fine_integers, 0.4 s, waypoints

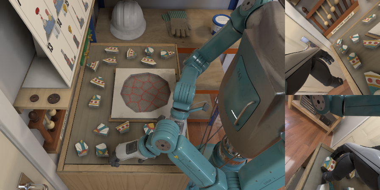R 339 108 28, 0 0 -100, 30 95 0, 57, tips 15 11 124, 21 83 125, 4 83 125. L 513 185 90, 0 0 -100, -100 -1 0, 62, tips 15 -9 124, 21 -85 125, 4 -86 125. Base. Camera 486 497 842, -3 -62 -79, -100 3 1
33920,10822,2790,-4769,-31050,-29,5696,1511,1082,12448,2114,8300,12520,423,8255,12545,51350,18451,8951,22350,-22059,9,6188,1528,-852,12447,2119,-8529,12520,425,-8550,12537,0,0,0

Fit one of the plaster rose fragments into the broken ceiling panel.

33912,10721,2156,-4779,-31049,-33,5745,1527,1045,12450,2121,8322,12521,420,8212,12542,51344,18427,8936,22350,-22060,9,6195,1537,-789,12446,2122,-8549,12520,421,-8590,12535,4,7,0
